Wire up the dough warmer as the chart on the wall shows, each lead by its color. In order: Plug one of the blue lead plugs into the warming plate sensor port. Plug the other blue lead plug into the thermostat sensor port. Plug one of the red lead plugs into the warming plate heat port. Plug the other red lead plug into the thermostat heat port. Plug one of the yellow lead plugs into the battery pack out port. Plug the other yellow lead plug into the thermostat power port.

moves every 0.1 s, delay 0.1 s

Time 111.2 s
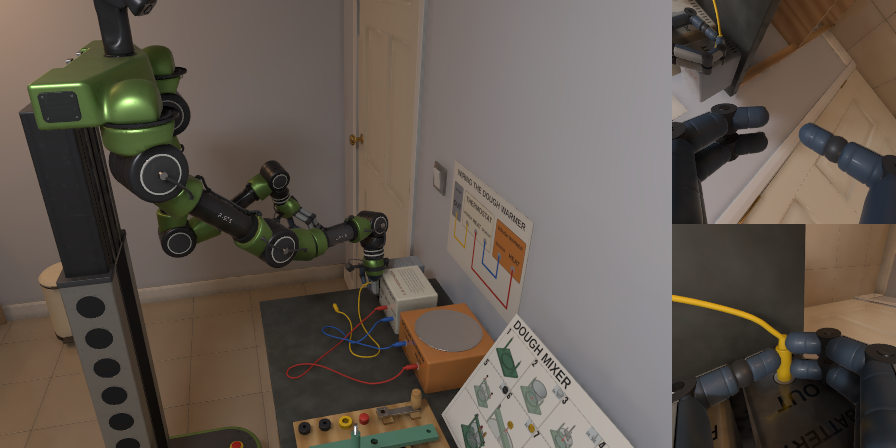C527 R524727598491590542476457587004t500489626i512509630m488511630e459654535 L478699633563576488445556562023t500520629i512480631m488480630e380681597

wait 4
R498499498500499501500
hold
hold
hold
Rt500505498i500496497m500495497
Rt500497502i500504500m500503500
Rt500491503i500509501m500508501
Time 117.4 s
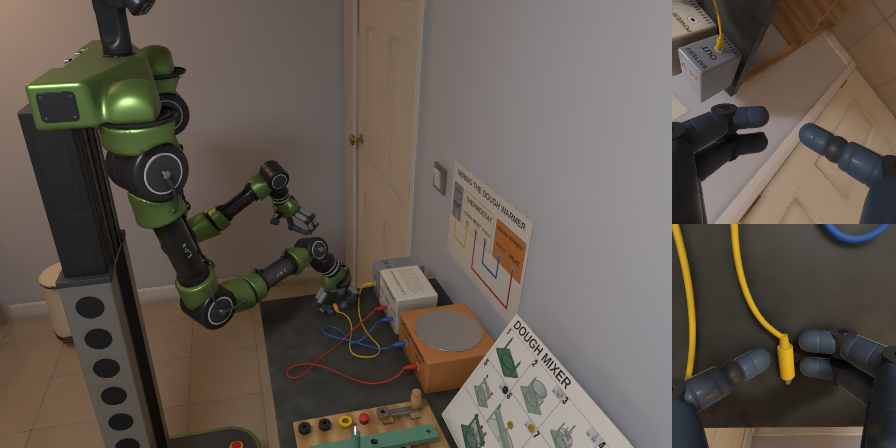C527 R499736576501600500404501473022t500481628i512519630m488519630e423679508 L478699633563576488445556562023t500520629i512480631m488480630e380681597

Rt500498502
hold
Rt500503502i500495501m500496501
hold
Rm500495500
Rt500503501i500495500m500495500
Rt500503501i500495500m500495500
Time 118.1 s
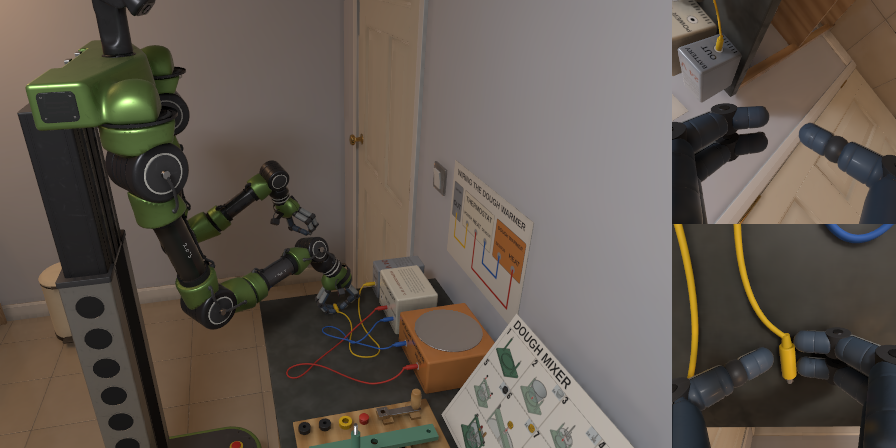C527 R499736577501600501404501473015t500484628i512515631m488516631e423679508 L478699633563576488445556562023t500520629i512480631m488480630e380681597

Rt500503501i500495500m500495500
Rt500503501i500495500m500495500
Rt500498501i500495500m500500501
Rt500501500i500499499m500499499
Rt500506497i500496497m500496497
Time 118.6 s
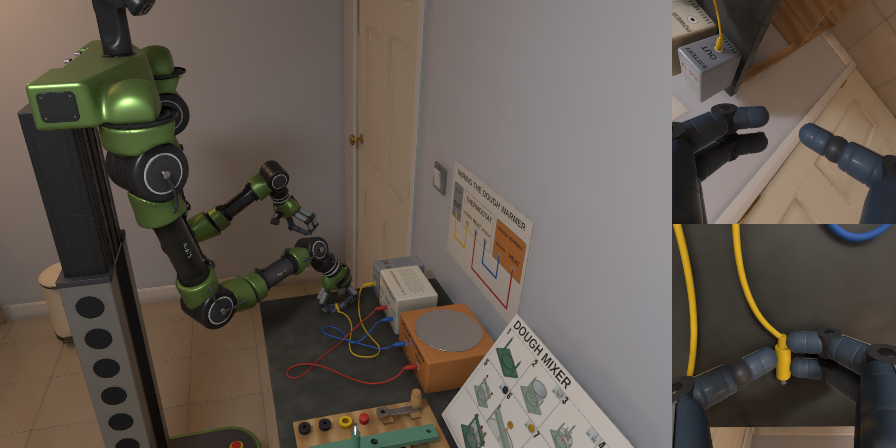C527 R499736577501600501404501473007t500486628i512510630m488511630e423679508 L478699633563576488445556562023t500520629i512480631m488480630e380681597

Rt500511494i500494496m500493496
Rt500511494i500493496m500492496
R497500498
R498493498i500493497
R499484498501503500500
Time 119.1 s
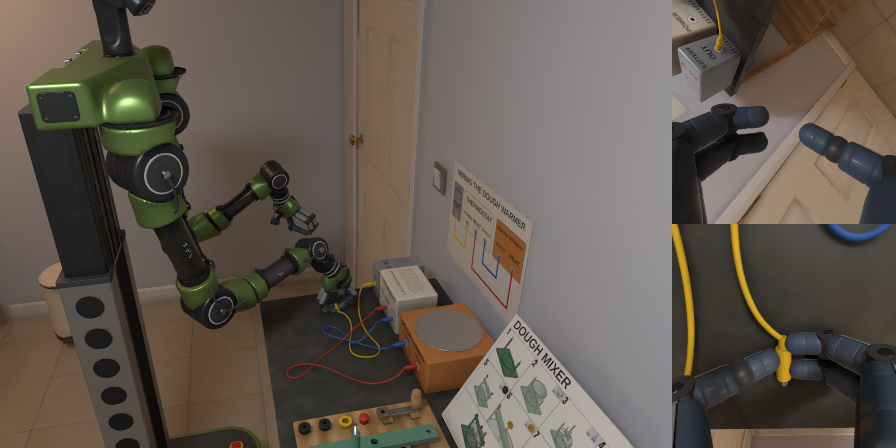C527 R499736577501600500404501473005t500488626i512509629m488510629e423679508 L478699633563576488445556562023t500520629i512480631m488480630e380681597

R501475499502507499500i500492496m500492496
R503471501505514498500
R506471502509522497500
R510473504512529495500
R514477504514533494500
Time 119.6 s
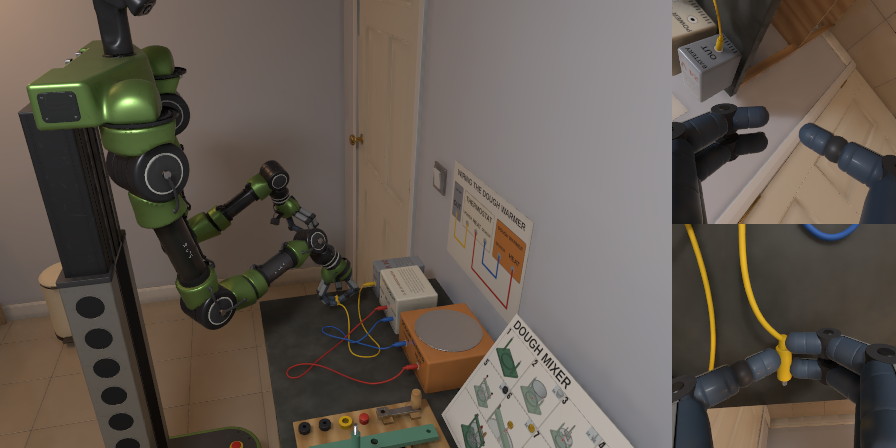C527 R500728577502600505401503486004t500489626i512510629m488510630e423679508 L478699633563576488445556562023t500520629i512480631m488480630e380681597

R516482505515534494500
R517487505515535494500
R517491504514535495500
R517494504513536497500
R517496502510536501500
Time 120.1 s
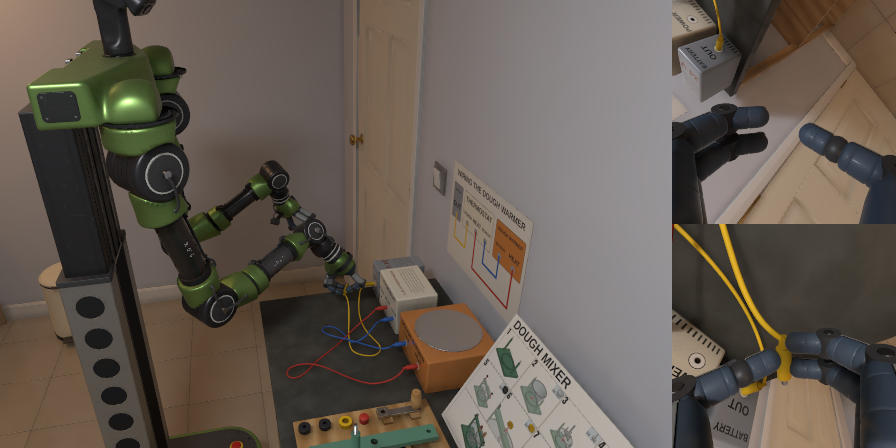C527 R507720579516596521407508534004t500489626i512510629m488510630e424679509 L478699633563576488445556562023t500520629i512480631m488480630e380681597

R517498501506537506500
R516499499502536511500
R515500498498535515500
R513503497496532518500
R513505495495530520500
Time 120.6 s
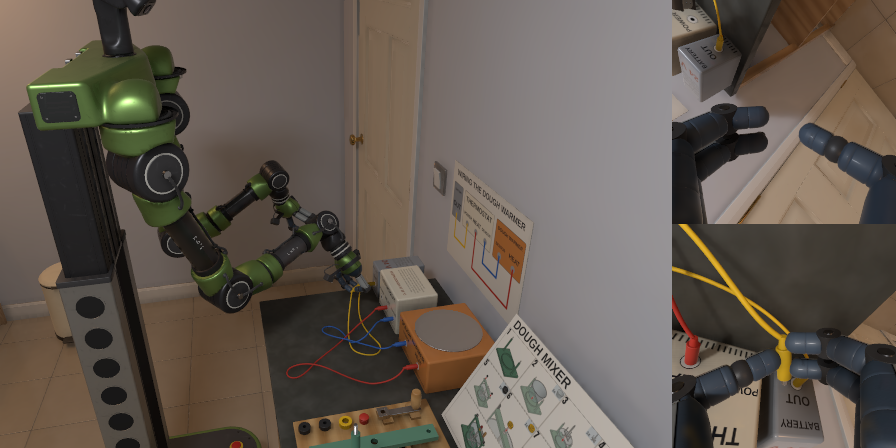C527 R514720580519596519436497576004t500489626i512510629m488510630e433674519 L478699633563576488445556562023t500520629i512480631m488480630e380681597

R514509494496528520500
R515512494497525518500
R517514495498519513500
R517513498499512508500
R514509500
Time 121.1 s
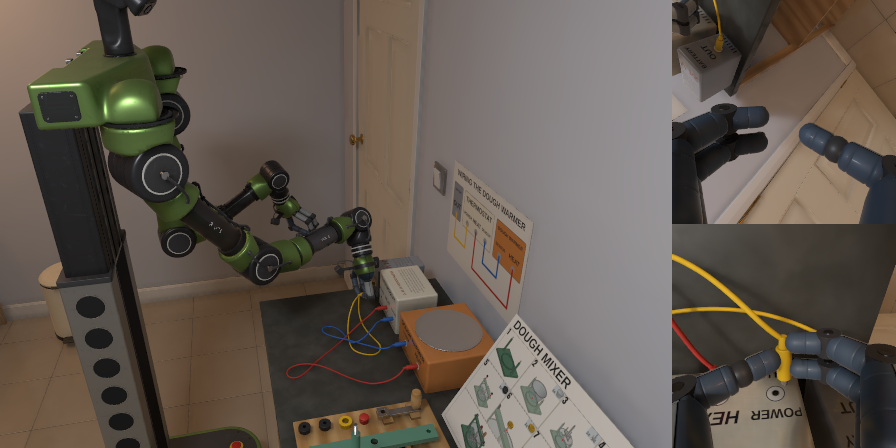C527 R520725578499599511471490595004t500489626i512510629m488510630e451662530 L478699633563576488445556562023t500520629i512480631m488480630e380681597

R509504500
hold
hold
hold
hold
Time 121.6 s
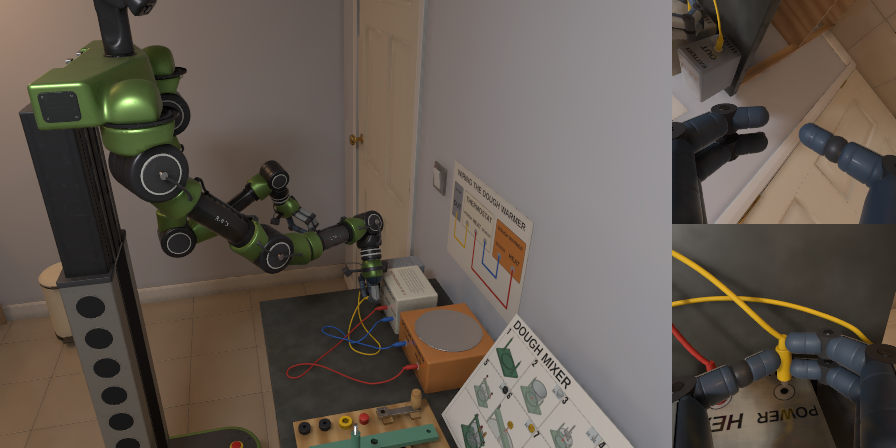C527 R523727578496599510476489596004t500489626i512510629m488510630e456657533 L478699633563576488445556562023t500520629i512480631m488480630e380681597

R501500499500499499500
R503501499500498499500
R505501499
R506500499
R505499500501499500500
R505499500
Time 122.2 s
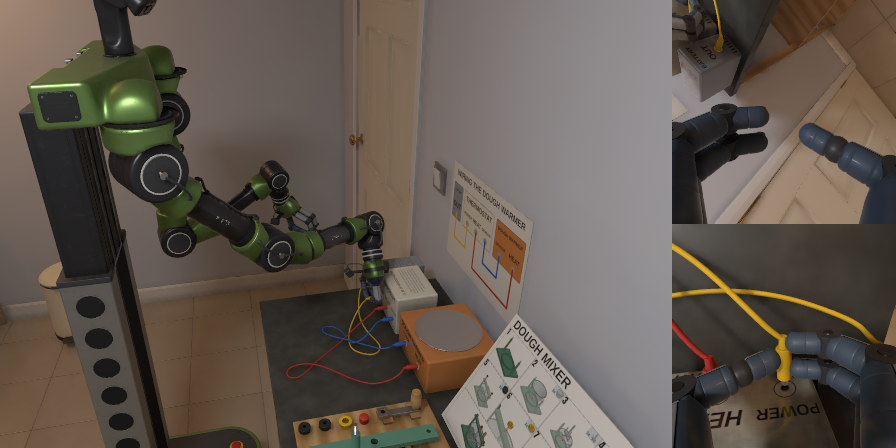C527 R525727578497599510474489596004t500489626i512510629m488510630e457656534 L478699633563576488445556562023t500520629i512480631m488480630e380681597

R505499500
R507498501
R508498501
R511497501
R513496502
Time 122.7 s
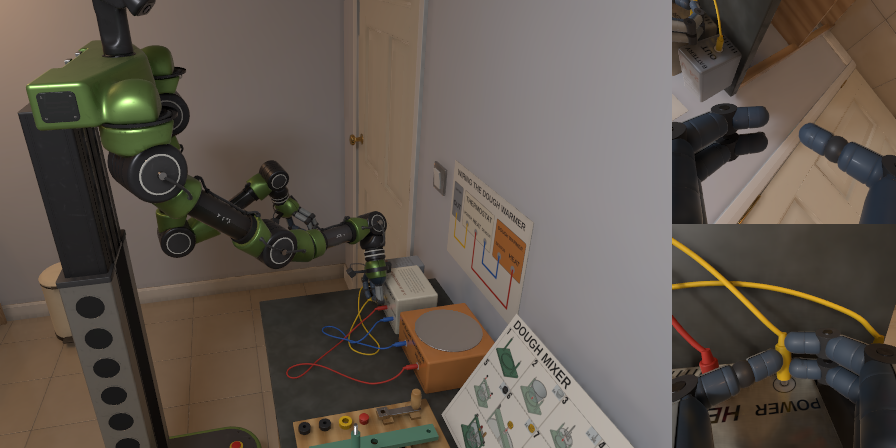C527 R526728579496599511473489596002t500490625i512509630m488510630e459654534 L478699633563576488445556562023t500520629i512480631m488480630e380681597

R515495502
R516495502
R516495502
R513495501
R508496500
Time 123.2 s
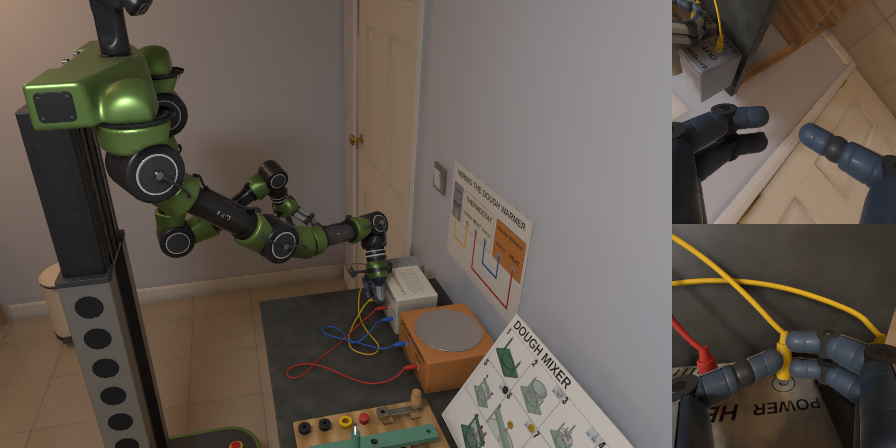C527 R527728579495599510473489596003t500491625i512510631m488510630e461651536 L477699633564576488445556562023t500520629i512480631m488480630e380681597

R505496499
R502497499
hold
hold
R503497499
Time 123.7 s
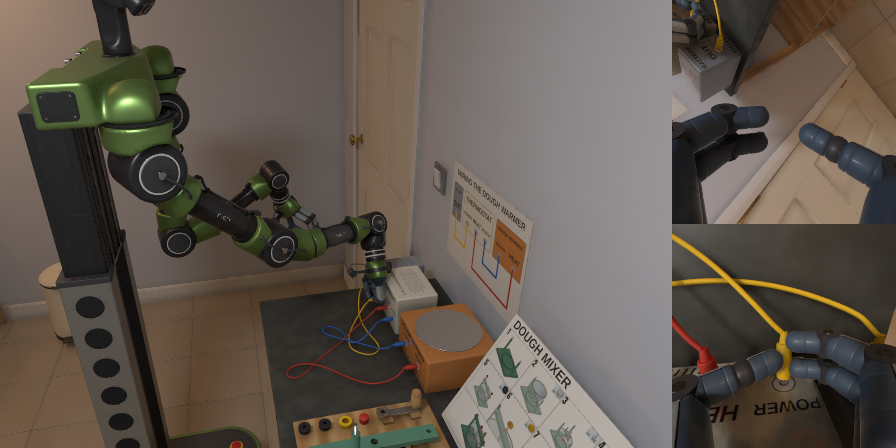C527 R527728579496599511473489596003t500491625i512510631m488510630e459654535 L478699633563576488445556562023t500520629i512480631m488480630e380681597

hold
hold
hold
R502496498
R502494498
R504494498t500507496i500491494m500491495
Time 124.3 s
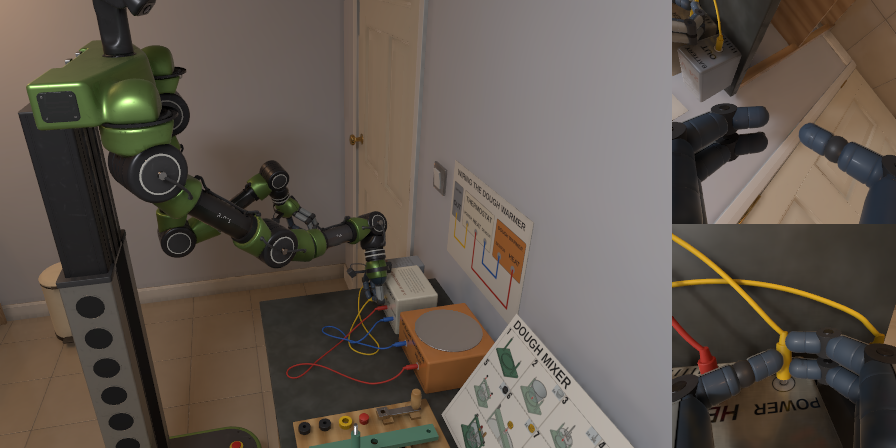C527 R527728579496599511473489596003t500491625i512510631m488510630e459654534 L478699633563576488445556562023t500520629i512480631m488480630e380681597

R507494499
R509495500
R511495500
R514495501
R517494501
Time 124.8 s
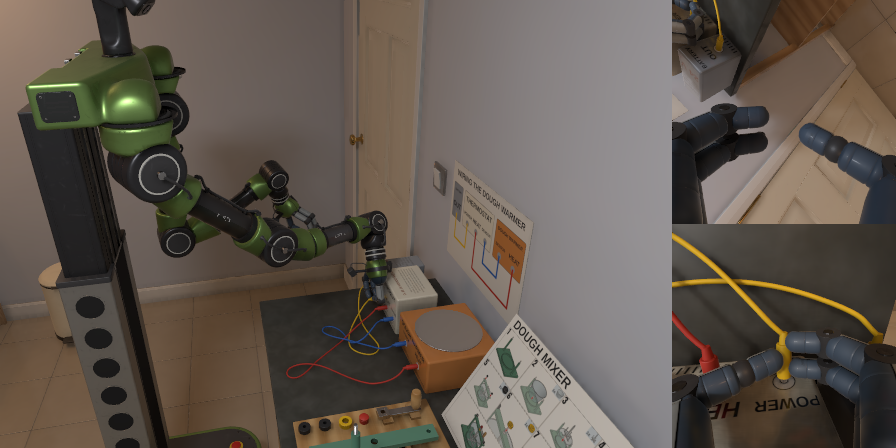C527 R527727579496599510473489596002t500491626i512510631m488510630e460653535 L478699633563576488445556562023t500520629i512480631m488480630e380681597

R518494502
R519494502501500498500
R515495501
R510495500
R507496500
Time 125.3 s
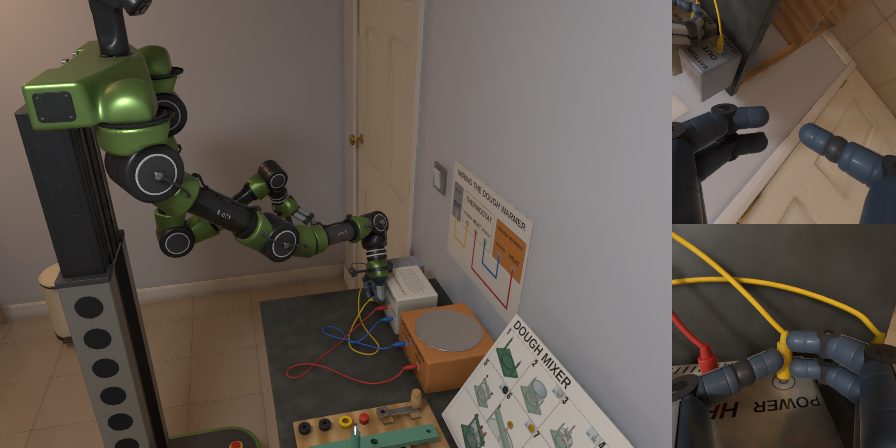C527 R527728579495599510472489595003t500491625i512510632m488510630e461651536 L477699633564576488445556562023t500520629i512480631m488480630e380681597

R504496499
R504497499
R504497499
hold
hold
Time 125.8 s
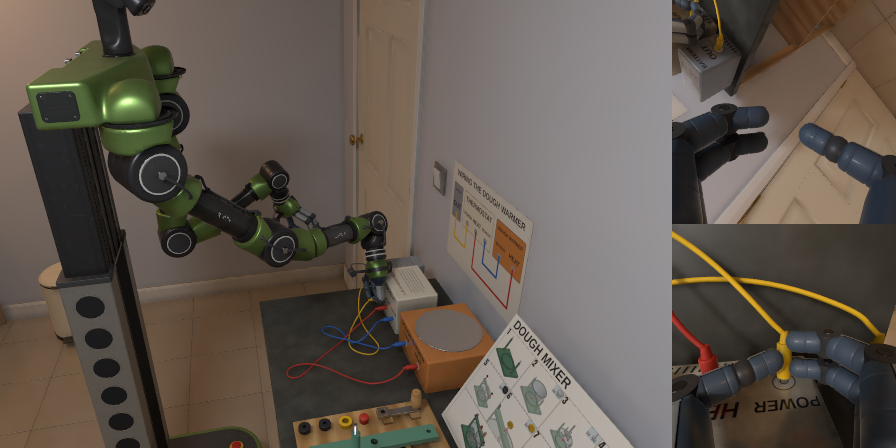C527 R527728579496599510472489595002t500491626i512510631m488510630e460654535 L478699633563576488445556562023t500520629i512480631m488480630e380681597

hold
R503495498
R502494498
R504494498500500500500
R506494499
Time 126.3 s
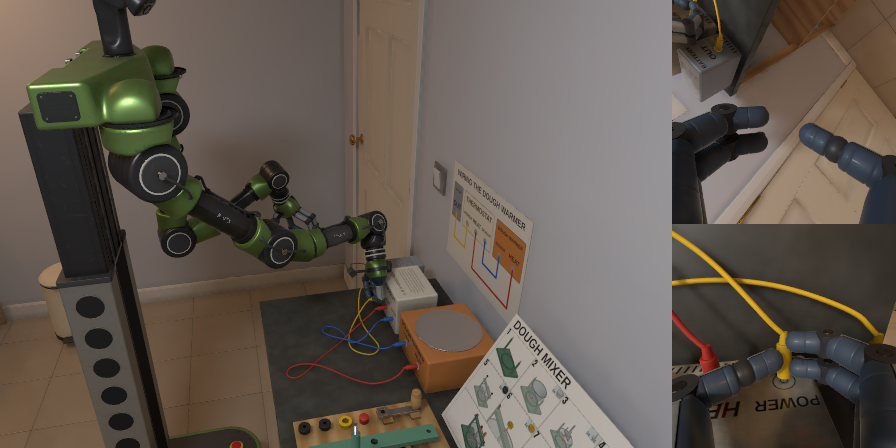C527 R527727579496599511472489595002t500491626i512510631m488510630e459654534 L478699633563576488445556562023t500520629i512480631m488480630e380681597

R509494500
R511495500
R513495501
R516494501
R518494502
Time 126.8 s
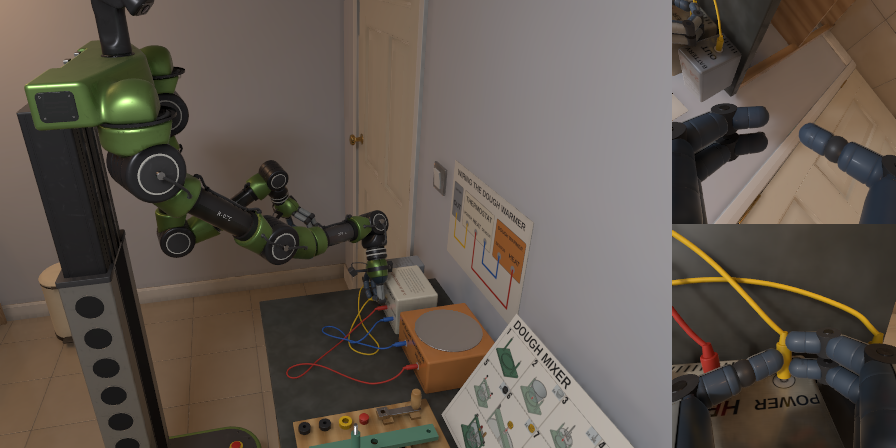C527 R527727579495599510472489595003t500491626i512510631m488510630e461652535 L477699633563576488445556562023t500520629i512480631m488480630e380681597

R518494502
R514495501
R510496500
R506496499
R503497499
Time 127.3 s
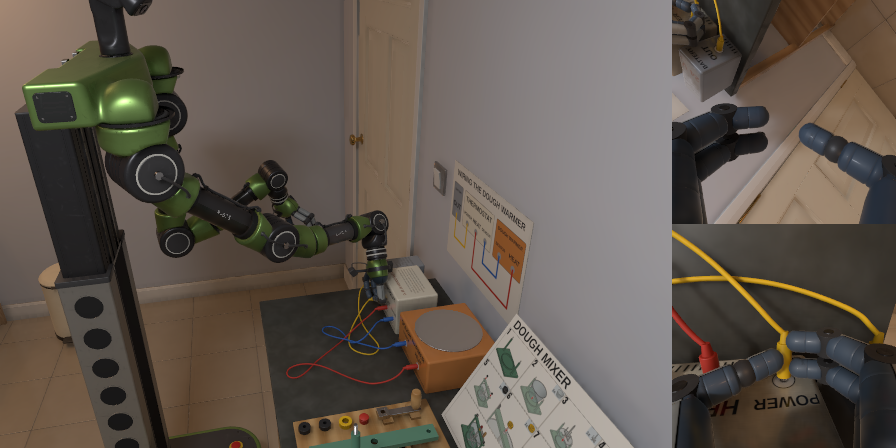C527 R527727579495599510472489595003t500491626i512510631m488510630e461651536 L477699633564576488445556562023t500520629i512480631m488480630e380681597

hold
R503497499
hold
hold
hold
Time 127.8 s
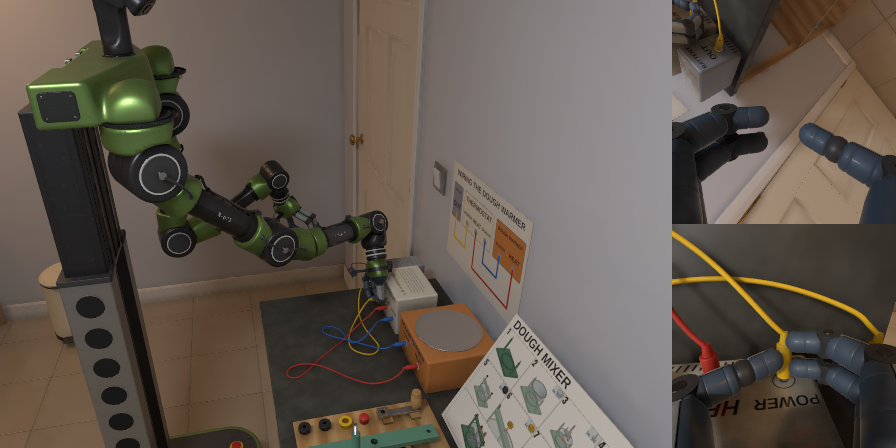C527 R527727579496599510472489595002t500491626i512510631m488510630e460653535 L478699633563576488445556562023t500520629i512480631m488480630e380681597

hold
R502498499
R501498499
R501497499
R501496498
hold
R501496498
